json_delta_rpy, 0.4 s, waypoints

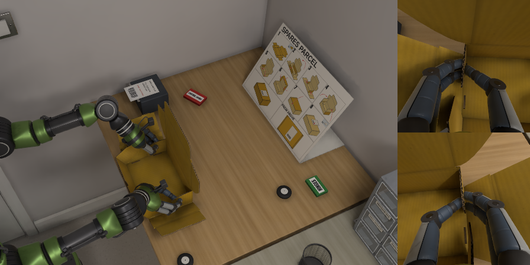R 608 -119 809, 73 -2 -68, -2 -100 0, 0, tips 0 -7 144, 12 6 146, -12 6 146. L 627 112 816, 56 6 -83, -3 -100 -9, 0, tips 0 7 144, 12 -7 146, -12 -6 145. Base. Camera 354 -854 2121, 26 57 -78, 91 -42 0

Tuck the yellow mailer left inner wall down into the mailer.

{"right": {"position": {"x": -0.2, "y": 5.2, "z": -0.6}, "rotation": {"roll": 0.0, "pitch": 0.0, "yaw": -4.6}, "thumb": {"thumb_x": 0.0, "thumb_y": 25.8, "thumb_z": -16.9}, "index": {"index_x": 0.0, "index_y": -23.3, "index_z": -13.3}, "middle": {"middle_x": 0.0, "middle_y": -22.8, "middle_z": -12.8}}, "left": {"position": {"x": 0.3, "y": 0.2, "z": -0.6}, "rotation": {"roll": -0.5, "pitch": 0.0, "yaw": -0.5}, "thumb": {"thumb_x": 0.0, "thumb_y": -19.9, "thumb_z": -10.0}, "index": {"index_x": 0.0, "index_y": 19.1, "index_z": -10.1}, "middle": {"middle_x": 0.0, "middle_y": 17.1, "middle_z": -8.0}}, "base": {"forward": 0.2, "left": 0.2, "turn_left": 0.0}}
